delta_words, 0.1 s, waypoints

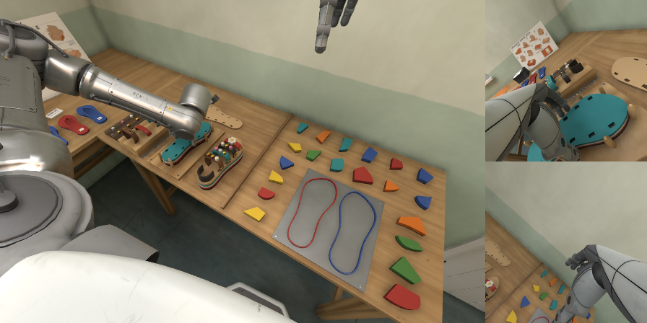R 140 140 399, 0 100 0, 41 0 91, 104, tips 9 -10 133, 25 112 135, 7 113 135, -11 113 131. L -211 539 536, -1 100 0, 84 1 -54, 66, tips 11 -4 134, 26 -88 135, 7 -84 136, -11 -47 60. Base. Head 24 52. Camera 578, 0 79 62, 100 0 0

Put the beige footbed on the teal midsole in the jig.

R right 0 tipaway 0 L right 0 tipaway 0 open 21t499509500i500487500m500483500r500502505 B500499500
